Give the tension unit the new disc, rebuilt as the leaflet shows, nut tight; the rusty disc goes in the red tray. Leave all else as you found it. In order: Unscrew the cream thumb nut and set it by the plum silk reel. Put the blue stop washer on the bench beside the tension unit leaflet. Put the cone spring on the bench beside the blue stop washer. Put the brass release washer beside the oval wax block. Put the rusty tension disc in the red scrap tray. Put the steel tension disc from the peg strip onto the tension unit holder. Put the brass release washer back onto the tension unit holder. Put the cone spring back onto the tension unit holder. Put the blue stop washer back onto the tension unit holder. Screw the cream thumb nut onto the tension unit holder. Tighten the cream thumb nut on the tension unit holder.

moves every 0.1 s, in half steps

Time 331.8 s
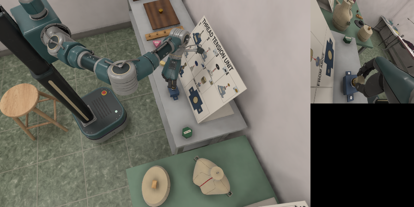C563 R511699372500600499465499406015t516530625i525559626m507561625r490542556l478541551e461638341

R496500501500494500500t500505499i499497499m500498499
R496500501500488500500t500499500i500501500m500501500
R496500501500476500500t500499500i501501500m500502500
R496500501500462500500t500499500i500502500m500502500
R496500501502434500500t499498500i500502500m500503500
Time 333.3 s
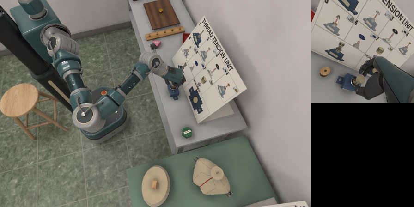C563 R510699372499600499600501506033t515523625i524571625m506571625r490540564l478539558e426659313

R500496498501406498500r500500502
R500496500504408499500
R500498500502408501500
R500498500502406500500l501500500
R500498502500400500500
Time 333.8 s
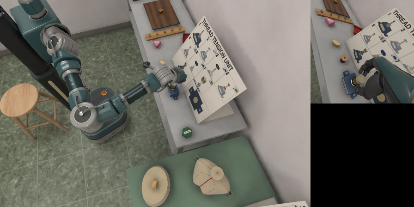C563 R510699372500600499554501584033t515523625i524571625m506571625r490540566l478539559e428656313

R500498502500394500500
R499500502500390502500
R498500500500388502500
R498500500500388500500
R496498501500388500500e581458577
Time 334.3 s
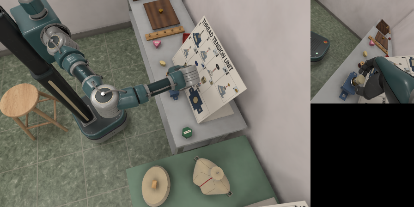C563 R511699372500600500460500591033t515523625i524571625m506571625r490540566l479539559e448647326

R496498501498388500500
R498496500498388500500
R496502501496388501500e553480572
R496500499496398501500
R496498499498438500500
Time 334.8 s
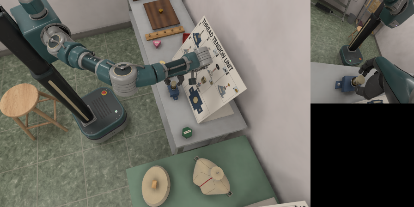C563 R511699372500600500401500517033t515523625i524571625m506571625r490540566l479539559e462640343

R496500499498478500500
R498500499498496500500
hold
hold
Rt500505500i500498501m500497500
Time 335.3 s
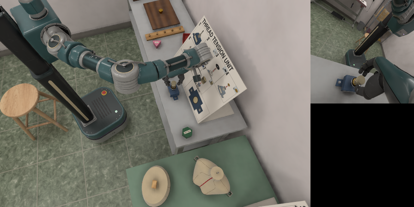C563 R511699372500600500400500507033t515523625i524571625m506571625r490540566l479539559e463640344

R496496501500502500500t500506500i500496501m500495500
R496496501500504500500t500506500i500495500m500495500
Rt500506500i500493500m500495500
Rt500500499i500493500m500495500
Rt500500499i500494500m500495500
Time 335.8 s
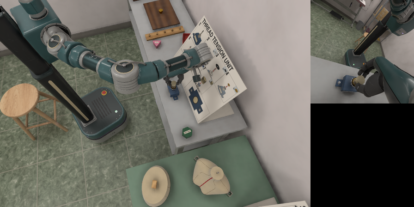C563 R511699372499600500400499509020t515528625i524563626m506564625r490540566l479539559e463640344

R496498501500508498500i500493500m500495500
R498498500500522498500t500505499i499497499m500498499
R498500500500556500500t501513497i499495498m500496498r500500498l500500498
R498500500500592500500t502520494i498492496m499492496r500500497e474512459
R498498500500610498500t502521494i498490496m499491496r500500497l501500497
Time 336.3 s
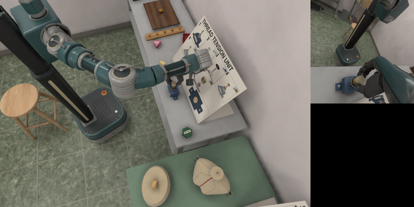C563 R510699372500600499407500536017t515529624i524561626m506562625r490540565l479539558e459641339

R496498501500612498500i498489496m499490496r500500497
R496496501501612498500r500500497l501501498
R496496501501614498500r500500497l500500498
R498496500501614498500r500500497l500500498
R498496500501612498500e416550444
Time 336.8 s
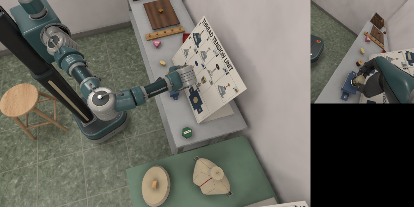C563 R511699372499600499492501600015t515531624i525561625m505562625r490540560l479539554e441649320

R496496501501608498500r500501497l500501498
R496496501501604498500
R496496501501600498500e447522476
R496496501500596498500m500490495r499501499l500501499
R497496503500594498500e477508491
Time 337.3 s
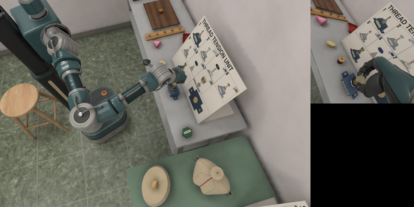C563 R510699372499600499575501566015t515531624i525561626m505562626r490541557l479541552e425657312

R497498503500594498500
R496498501500596500500i497488496r500501499l500501499
R496498501500600500500
R496498501500604500500
R496498501498610500500
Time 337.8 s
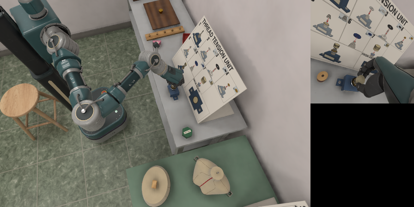C563 R511699372500600501599500483015t515531624i524561626m506562625r490542556l478542551e430654314

R498498500498612500500
R498498500496614501500
R496500501496614501500
R496500501497614503500e578466574
R496500499499614502500
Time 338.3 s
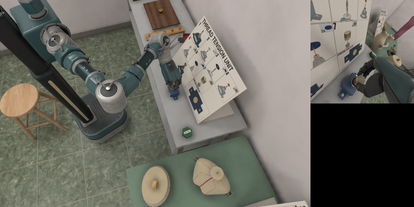C563 R511699372501600501537500407015t515531624i524561626m506562625r490542556l478542551e452645330

R496500499499614502500e556464569
R496500499499608502500e544454563
R496498499498572500500
R496498499498530500500
hold
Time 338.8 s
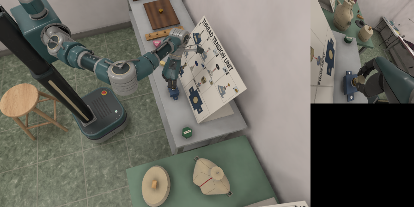C563 R511699372500600500465500406015t515531624i524561626m506561625r490542556l478542551e461638341

hold
R496498501500494500500t501511497i499494498m500495498
R496498501500488500500t500501500i500499500m500499500
R496498501500478500500t500499500i500501500m500501500
R496500501500464500500t499499500i500501500m500502500
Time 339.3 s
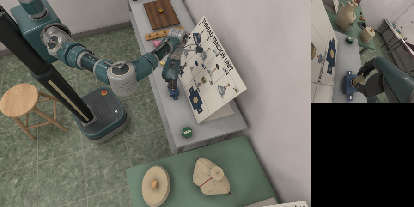C563 R511699372500600500470500405018t516529625i524562626m506562625r490542556l478542551e460638340

R496500501500434500500t499499500i500502500m500502500
R496498501500406500500t499498500i500502500m500503500e461514450
R496496501500392500500t500493499i500509499m500507500r500499502l500499501
R497498503500390500500i499508499r500498506l501498505
R498500500500390500500t500497500i499505500l500499503
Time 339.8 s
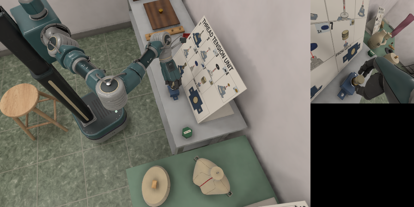C563 R510699372499600500550500414031t515523624i524570625m506569625r490541558l478541553e449644327

R498498500500388498500m501502500l501499505
R496496501500388498500r500500502l500499504
R496496501500390498500r500500502
R498498499502392500500r500500502l500499502
R498498499502394500500r500500502e437514470
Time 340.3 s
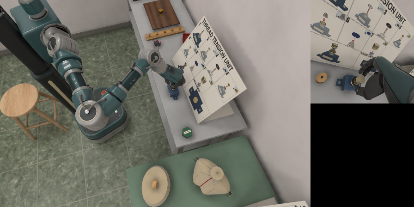C563 R510699372499600499600501496033t515523625i523571626m507571625r490540564l478539559e429659314

R500498498502400500500r500500502l501500501
R500498500502406500500
R502498500502408500500
R500496500502408500500
R500498500502406501500
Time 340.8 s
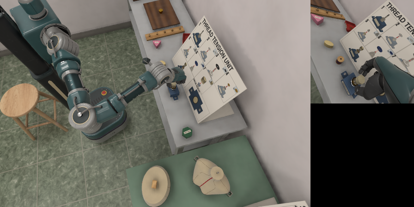C563 R510699372500600499567501574033t515523625i523571626m507571625r490540566l479539560e426657312

R498500500500400502500
R498500500500394500500
R499498502500390500500
R499498502500388500500
R499498502500388500500e588456573
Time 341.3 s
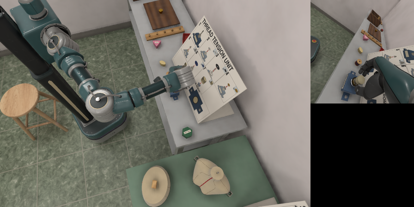C563 R510699372500600499489501599033t515523625i523571626m507571625r490540566l479539560e443649322

R496500501500388502500
R498498499498388500500e575466580
R496502499498388500500
R496498501498388500500e553476572
R496500501496400501500
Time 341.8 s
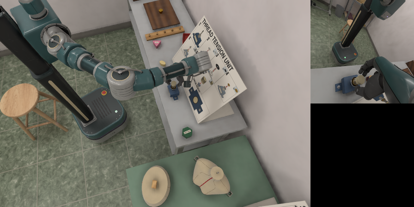C563 R511699372500600501410500544033t515523625i523571626m507571625r490540566l479539560e460641340

R498498499496438501500
hold
R497498497498496500500
R496498501
Rt500504500i500496500m500497500
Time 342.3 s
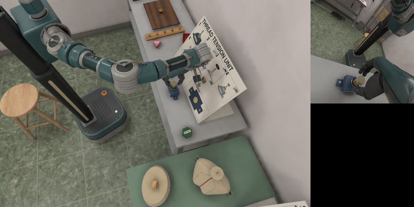C563 R510699372499600500400499507033t515523625i523571626m507571625r490540566l479539560e463640344

Rt500506500i500494500m500495500
R498498500500502500500i500494500m500495500
Rt500505500i500494500m500495500
Rt500505500i500494500m500495500
R496498501500502498500t500500499i500494500m500495500
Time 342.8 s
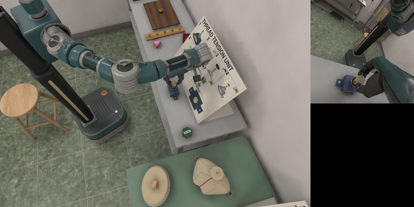C563 R511699372499600500400499508019t515529625i524563626m507564625r490540566l479539560e463640344

Rt500499499i500499499m500495500
R496498501500510500500t501509498i499495498m500497499
R498498500500524500500t502521494i499490496m499494496r500501498l500500498
R498498500500560500500t503528491i498487496m499490495r500500497
R496498499500594498500t502521493i498488496m499492496r500500497l501500497
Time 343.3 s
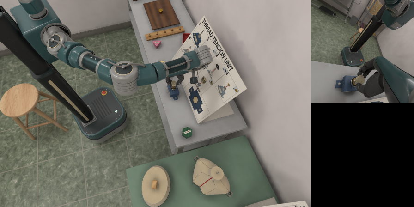C563 R511699372500600499402500521016t515530624i524561626m506562625r490541564l479539559e461641342

R496498499500610498500r500500497e449514436
R496498499501614498500t503523492i497487495m500491496r500500497l501501498
R496496501502614500500t504525491i497485495m500489495r500500497l500500498
R496496501502612500500t505528489i497484494m500488494r500500497l500500498
R496496501501612498500l500500498
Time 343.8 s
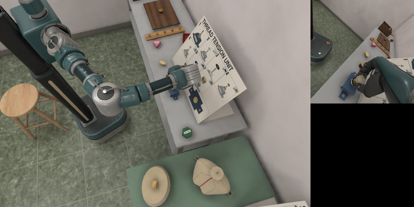C563 R511699372499600499464501593016t514531624i524561626m506562625r490540560l479540555e445648323

R496496501501612498500r500501497l500501498
R496496501501610498500m499488495l500501498e423542455
R497496503500604498500
R497494503500600498500e447526476
R497496503500596498500r499501499l500501499
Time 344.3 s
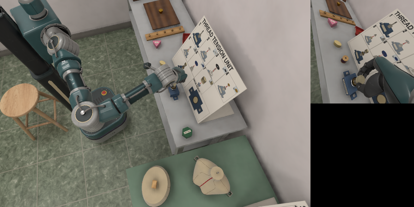C563 R510699372499600499558501582015t514531624i524561626m506562625r490541557l478541552e427657313

R497496503499594496500
R497496503500594498500
R497496503500594498500r500502499e514494505
R497496503498600499500
R498496500498606500500
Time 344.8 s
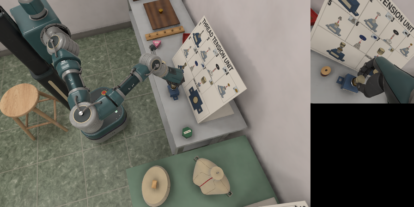C563 R510699372499600500600501500015t513532624i524561626m506563625r490543556l478542551e427655313

R498496500498610500500
R498496500498612500500
R498498500498614500500
R496498499498614500500t509527489m500486493
R496498499498614500500e573464573
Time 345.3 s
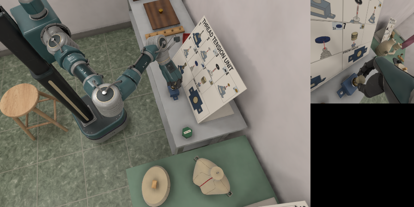C563 R511699372500600501553501415015t511532624i524560625m506563625r490543555l478542551e448647326

R496498499498614500500
R494498499498614500500e553464565
R494498499498606500500t514527489m498485493e541456560
R494496499500568500500
R492496500500528500500t518527490
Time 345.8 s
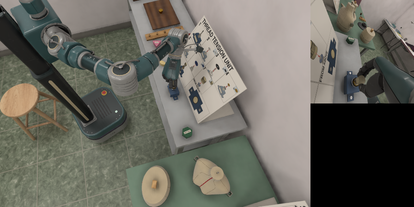C563 R511699372500600499468499405013t507533623i524559625m507563625r490543555l478542551e461638341

hold
Rt520528489
Rt515521493i497490496m499489495
R494496501502502501500t506507499i499496499m500496499
Rt500499500i500501500m500501500
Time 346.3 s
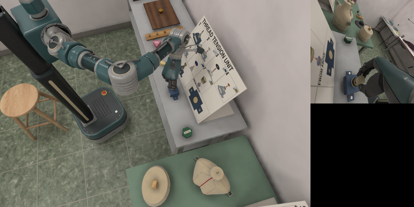C563 R511699372500600499465499406014t506531623i525559625m507563625r490543555l478542551e461638342

R494498501t500499500m500501500
R496496501500496500500t500499500i499501500m500502500
R498484500500482500500t500498500i499501500m500503500e494494493
R498470500500464500500t502494500i500506500m500506500r500499501l500499501e486488483
R491456498502448500500t505489500i500513499m500511500r500499502l500500503e474484469
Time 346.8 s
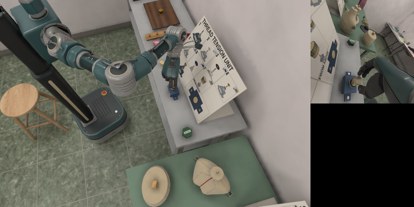C563 R510696372500600499477499403022t507528624i525563626m507567625r490543556l478541551e459636340

R483450496500436500500t506486500i499517499m500515500r500499505l500499503e465494457
R472450495500426500500t505484501i499517500m499517500r500497505l501497504e453514442
R468458494500424500500t503484500i499515500m499516500r500498506l501498505e447538437
R474472494500448500500t502489500m500509500r500500504l500500503e460534454
R485486498498474500500i500505500m500503500r500501503l500501503
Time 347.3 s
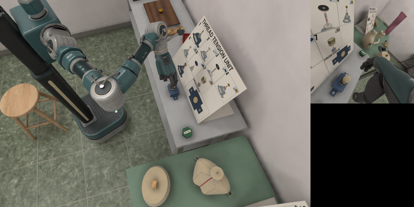C563 R504685370500600500537500407069t514505624i524588625m506590625r490541564l478539558e449640327

R492494502498488500500r500500502
R494494501500490498500t501500500
R491494498500490500500r500499501
R491494498500490500500r500500501l501499500
R491494498500492500500
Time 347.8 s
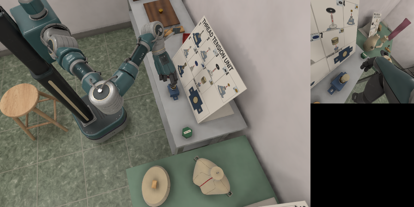C563 R503684370500600499546500411070t515504624i524589625m506589625r490540566l479539559e447643325

R491492498500490500500
R492492500500490500500
R494492499500490500500
R494494499500490500500
R494494499500490500500
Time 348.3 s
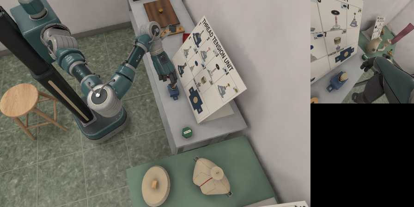C563 R502682370499600499553500415070t515504624i524589625m506589625r490540566l479539559e444646323

R493496504500490500500
R491496504502490500500
R490494500502490500500
R486490495500486498500
R484484494498476499500
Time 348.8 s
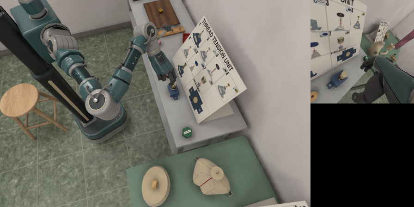C563 R500681370500600500561500421070t515504624i524589625m506589625r490540566l479539559e442649321

R483486496498476500500e477522483
R489490498500486500500e487508489
hold
hold
hold
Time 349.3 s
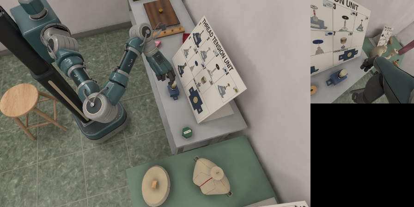C563 R498679369500600499570500428070t515504624i524589625m506589625r490540566l479539559e439652319

hold
hold
hold
hold
hold
